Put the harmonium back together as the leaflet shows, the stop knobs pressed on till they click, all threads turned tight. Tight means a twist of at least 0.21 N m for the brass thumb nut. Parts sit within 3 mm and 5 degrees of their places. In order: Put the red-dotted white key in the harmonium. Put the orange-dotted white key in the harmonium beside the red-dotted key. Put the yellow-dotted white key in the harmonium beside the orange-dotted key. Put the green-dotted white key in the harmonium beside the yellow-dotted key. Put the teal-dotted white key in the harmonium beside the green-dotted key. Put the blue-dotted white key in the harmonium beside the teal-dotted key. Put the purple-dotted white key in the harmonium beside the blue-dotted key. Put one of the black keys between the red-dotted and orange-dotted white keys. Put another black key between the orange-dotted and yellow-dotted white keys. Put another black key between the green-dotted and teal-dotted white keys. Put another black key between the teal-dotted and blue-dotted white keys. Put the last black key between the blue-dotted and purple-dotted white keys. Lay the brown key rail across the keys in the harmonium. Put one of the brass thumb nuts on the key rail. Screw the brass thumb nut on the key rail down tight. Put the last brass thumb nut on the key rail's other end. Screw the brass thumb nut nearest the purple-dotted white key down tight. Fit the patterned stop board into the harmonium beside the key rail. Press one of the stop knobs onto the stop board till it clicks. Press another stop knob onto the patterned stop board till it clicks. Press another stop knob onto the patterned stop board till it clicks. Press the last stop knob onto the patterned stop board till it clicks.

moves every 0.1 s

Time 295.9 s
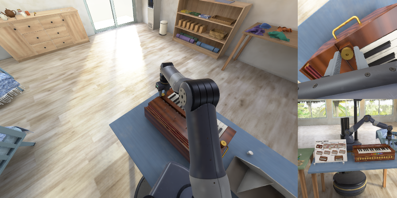C551 R528652381500600500591500542036e540560303

R501499499
hold
R500499499500496500500
R500499499500478500500
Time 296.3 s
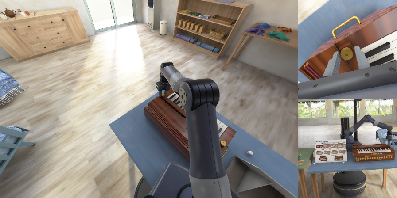C551 R528652381500600500588500548036e541561303

R500499499500458500500
R500499499500450500500
R500499498500448500500
R500499498501448500500
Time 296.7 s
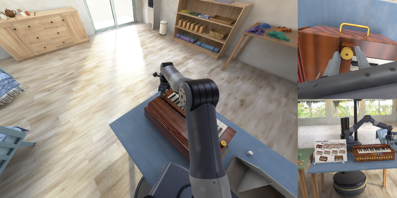C551 R528652381499600500533500595036e541561303

R501499499501448500500
R501499499500447500500
R500499499500447500500
R500499499500447500500
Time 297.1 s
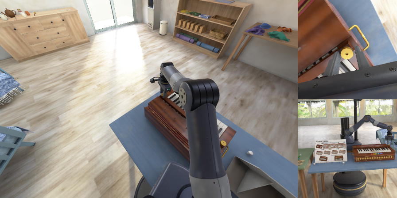C551 R528652381499600500456500590036e541561303

R500499499501448500500
R501499499501448500500
R501499499500448499500
R500499499500447499500
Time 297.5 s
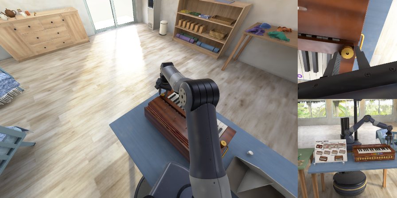C551 R528652381500600500405500532036e541561303

R500499499500448500500
R500499498500449500500
R500499498500447500500
R500499499501447500500
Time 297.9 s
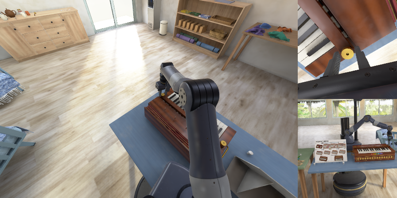C551 R528652381499600500410500455036e540561303

R501499499501449500500
R501499499500448500500
R500499499500447500500
R500499499500448500500
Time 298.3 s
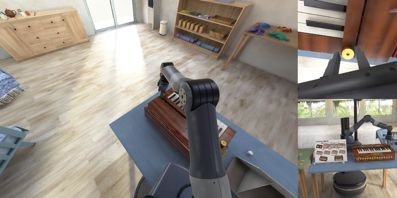C551 R528652381499600500467500406036e541561303

R500499499501448499500
R500499499501447499500
R500499499500449500500
R501499499500448500500
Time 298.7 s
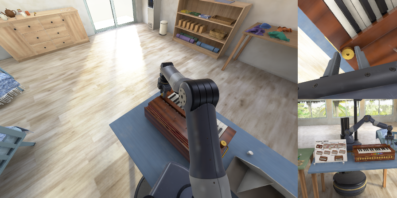C551 R528652381500600500544500410036e540561303

R501499499501450500500
R500499498501462500500
R500500498500476500500
R500500499500488500500
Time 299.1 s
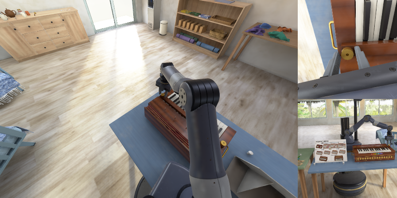C551 R528652381499600500581501442036e541561303

hold
hold
R501499499500500500464
hold
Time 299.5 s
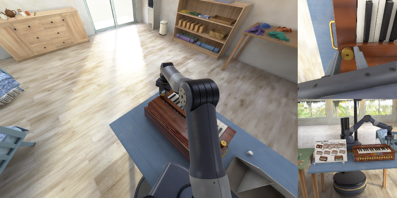C551 R528652381499600500582501443028e541561303

hold
hold
R500499499500504500500
R500499499500522500500
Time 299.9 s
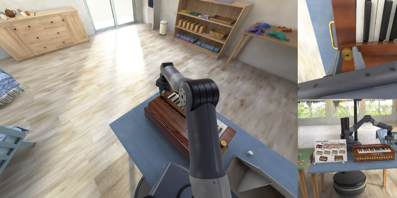C551 R528652381499600500578501438026e541561303

R500499499500541500500
R500499499500550500500
R500499499500551500500
R500499499500552500500
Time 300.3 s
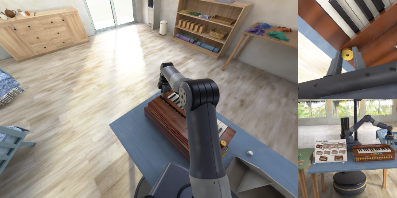C551 R529652381500600500516500401026e541561303

R500499499500552501500
R499499500500552501500
R499499500500552501500
R500498500500552501500
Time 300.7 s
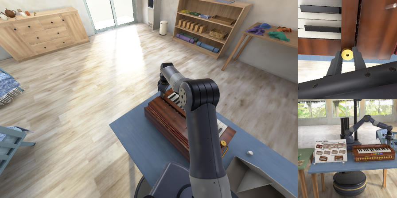C551 R528652381500600500442500418026e540560303

R500498501500551501500
R500498501500552501500
R500498501500552501500
R500498501500552501500
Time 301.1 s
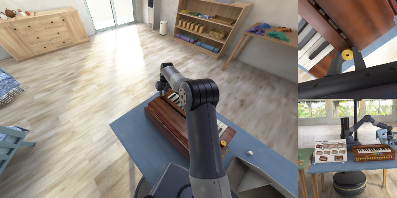C551 R528652381500600500401500483026e540561303

R500498501501552500500
R501498501501551500500
R501498501501553500500
R501498501501553500500
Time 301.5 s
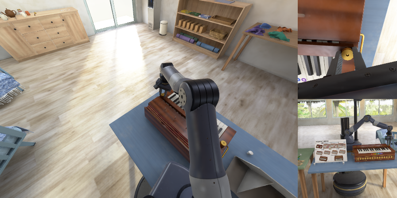C551 R528652381500600500418500557026e540561303

R502498501501551500500
R502498501501552500500
R502498501500550500500
R502498501500541500500
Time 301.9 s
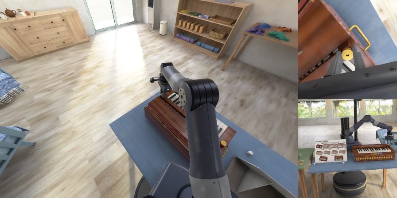C551 R528652381499600500479500598026e540561303

R502498500501531500500
R502498500501526500500
R502498500500525500500
R503498500500525500500
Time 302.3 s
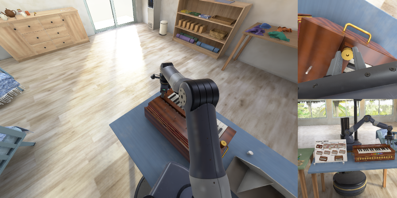C551 R528652381499600500518500598026e541561303

R503498500500526500500
R503498500500526500500
R502498499500525499500
R502498499500525499500
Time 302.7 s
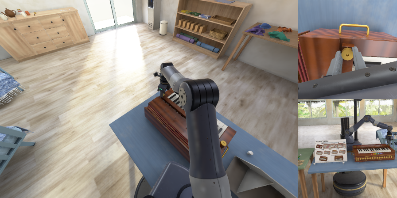C551 R528652381499600500553500585026e541561303

R502498499500525500500
R502498499500519500500
R502498499500513500500
R500499499500497500500
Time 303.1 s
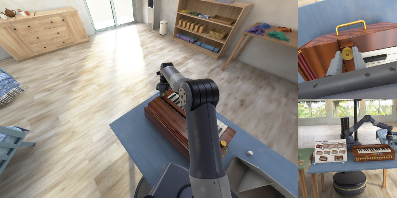C551 R528652381499600500571501570026e541561303

hold
hold
hold
hold
R500499499500502500500
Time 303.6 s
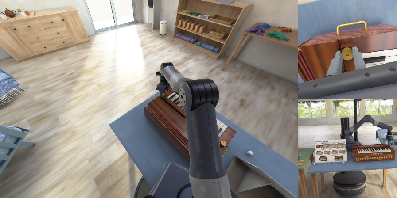C551 R528652381499600500567501574026e540561303

R500499499500505500500
R500499499500507500500
R501499499500508500500
hold
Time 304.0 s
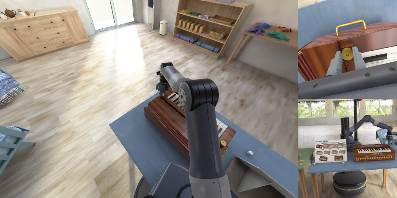C551 R528652381499600500573501568026e540561303

hold
hold
R500499498500502500511
hold
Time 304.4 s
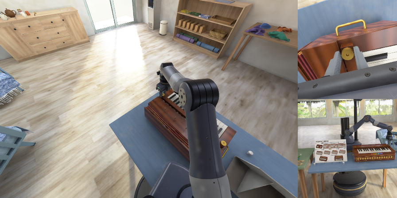C551 R528652381499600500574501567036e540561303

R500499499
hold
R500495499
R500487499
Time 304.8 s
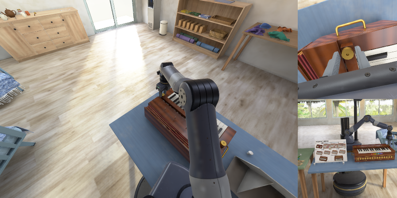C551 R528651381499600500574501567037e540561303

R501480498
R501477497
R501481492
R502489484
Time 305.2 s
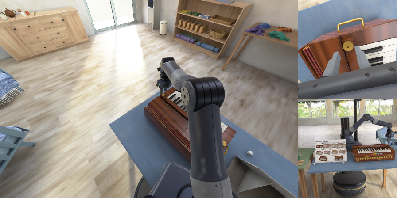C551 R528643379499600500574500567037e541557300

R503495478
R504497477
R504499477
R503500477
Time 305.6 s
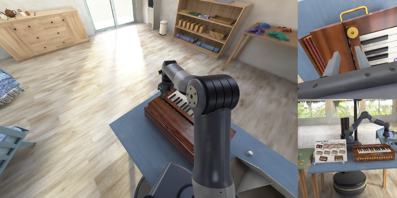C551 R530642369499600500574500567037e542549293

R503499477
R503499477
R504501478
R503503481
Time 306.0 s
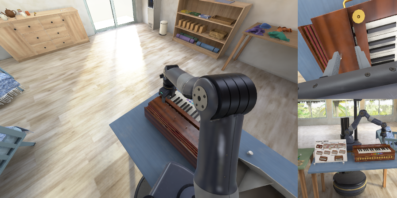C551 R531643360499600500574500567037e543543287

R502502487
R501501493
hold
hold
hold
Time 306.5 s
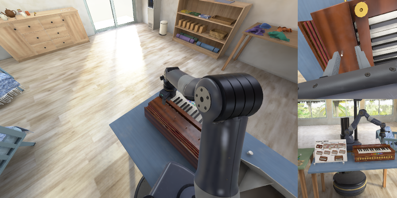C551 R531643358499600500574501567037e543542285

B497502497
B488509489
B477519477
B467528468
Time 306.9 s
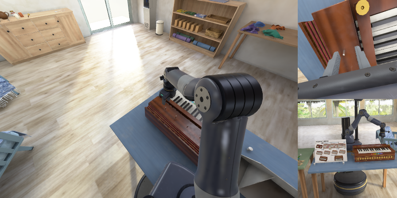C551 R531643358499600500574501567037e544542286

B460535461
B457537458
B458536458
B464531464
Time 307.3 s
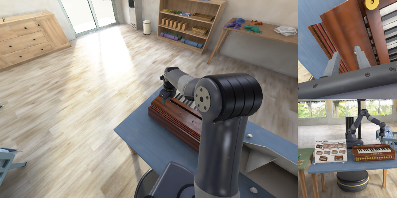C551 R531643358499600500574500567037e545542286

B473522473
B484513484
hold
hold
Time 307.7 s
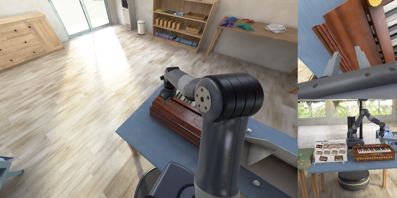C551 R532643358499600500574500567037e543541285

hold
hold
hold
hold
hold
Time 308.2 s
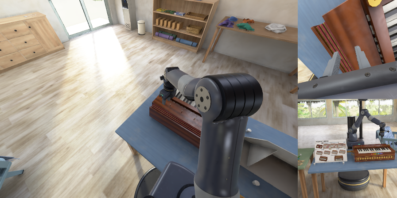C551 R531643358499600500574501567037e543542285

R501491498500500500537
R503484495
R508486488500499500500
R512492482
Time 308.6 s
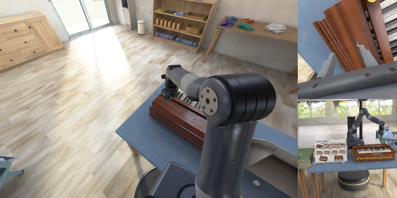C551 R534639355499600500574501568061e544539282

R514496480500499500500
R515498479
R515499478500499500500
R515499478
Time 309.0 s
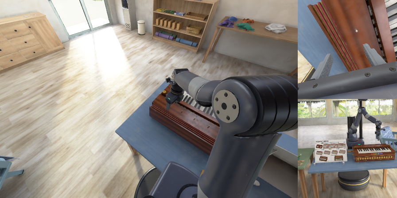C551 R540638346499600500573501569074e547534275

R515499478500499500500
R515499478
R517499477500499500500
R519500473
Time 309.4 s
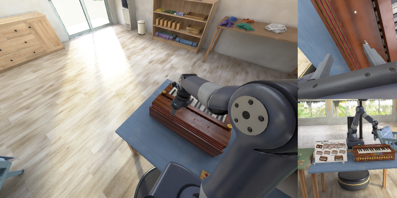C551 R547638336499600500572500570074e550530268

R524500465500499500500
R530499458500498499500
R534499453500498499500
R535500450499498500500
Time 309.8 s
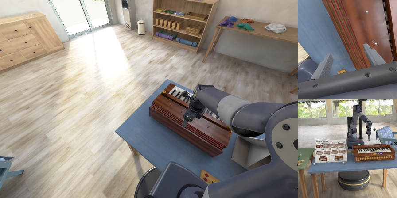C551 R560638318499600501570500571074e553525255

R535500449499498500500
R536499448500498500500
R536499449500498499500
R536500449499498499500
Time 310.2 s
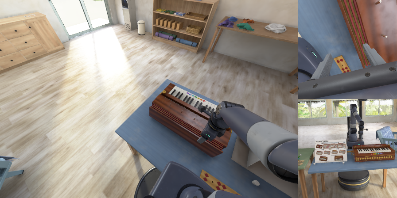C551 R575638296499600501568500574074e554522238

R536500449499497499500
R537500449
R536500450499498499500
R536500450499498499500
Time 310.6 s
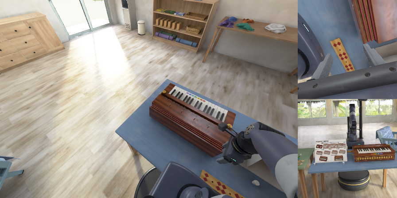C551 R590638275499600501565500576074e550522228

R536500450499498499500
R535500452499498500500
R533502454499498500500
R531506458499498499500
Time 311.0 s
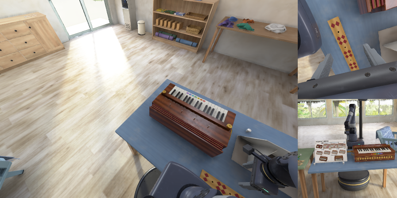C551 R604639255499600501563500578074e548522228

R530512460499497499500
R528518462499497499500
R525528466499498499500
R521534473499498499500
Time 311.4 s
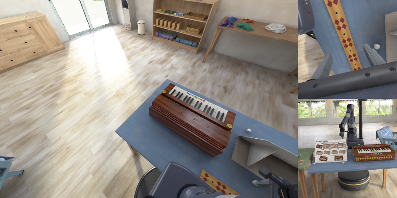C551 R615649239500600501560499580074e561522231

R516533480499498500500
R512528485499498500500
R509523489
R506517493
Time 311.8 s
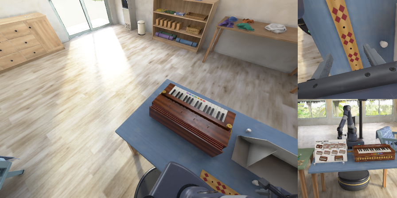C551 R619660234499600500558500581074e579526231

R503509497
hold
R500500500500500499500
hold
